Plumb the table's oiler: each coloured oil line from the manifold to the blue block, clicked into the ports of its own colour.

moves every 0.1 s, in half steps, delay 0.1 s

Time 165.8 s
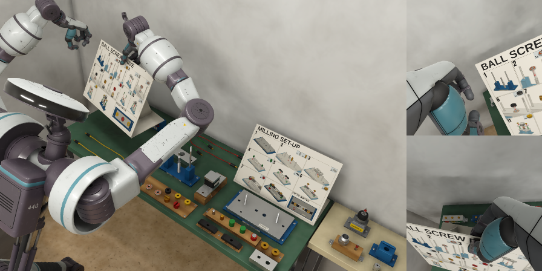C539 R421720641435575512567549555000t521550652i529566653m509568654e505717540 L363720671499600500444499417013t524465633i526419635m508446593e270735606

R565460400498526501500
R569466402497526499500
R572472403497524499500e563460407
R575478403497522499500e561456398
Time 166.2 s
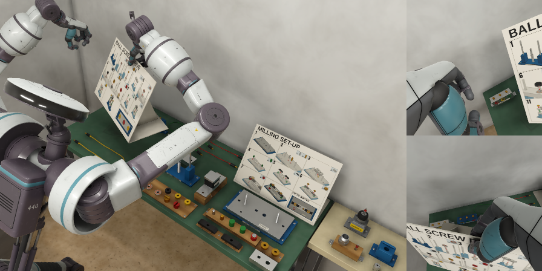C539 R434711621438575525576549542000t521550652i529566653m509568654e518711525 L363720671499600500444499417013t524465633i526419635m508446593e269735606

R578482401497522502500e559474397
R579488403497522502500e553470389
R581490406498522501500e548472385
R581492406497520499500e543484389
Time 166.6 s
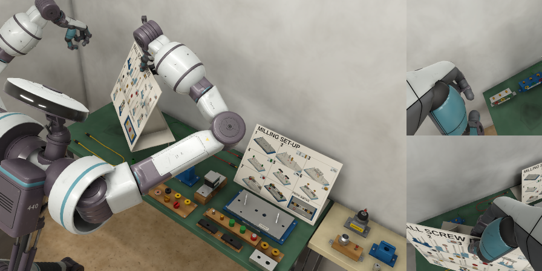C539 R450707602443575534582550528000t521550652i529566653m509568654e531704503 L363720671499600500444499417013t524465633i526419635m508446593e269735606

R581496406497518499500e540506395
R583498408498518501500e538516392
R584502410498518501500t507542477m498482490e532518391
R585502411498516501500e527520390
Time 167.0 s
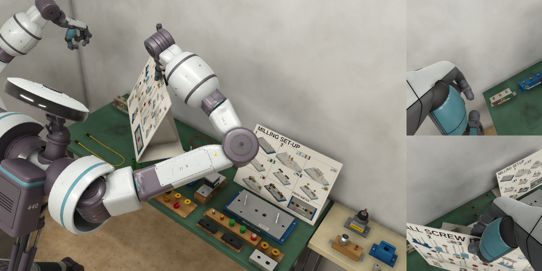C539 R467706583448575542585550517000t521550652i529566653m509568654e539704480 L363720671499600500444499417013t524465633i526419635m508446593e269735606

R585502411497514499500e521520389
R586506410497514499500
R585506411497514499500
R586506413498512501500
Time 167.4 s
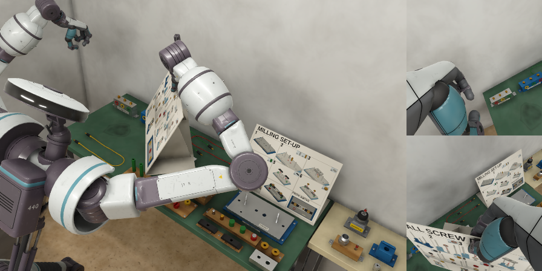C539 R485707566453575547587550507000t521550652i529566653m506568654e544708457 L363720671499600500444499417013t524465633i526419635m508446593e270735606

R586506413498512501500e499528385
R586508413500510500500e492528382 L500500500
R586508413499510498500e489532387
R586510413497510499500e482528391
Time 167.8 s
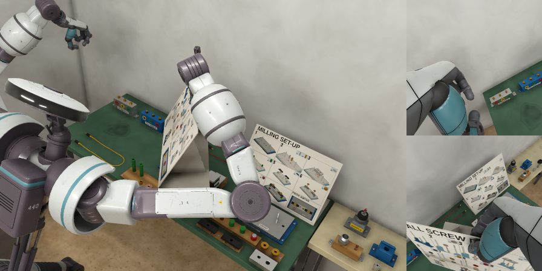C539 R503708548457575551587550499000t521550652i529566653m506568654e545715433 L363720671499600500444499417013t524465633i526419635m508446593e270735606

R585512416498508501500
R585510416500508500500
R585510416500508500500
R587512414
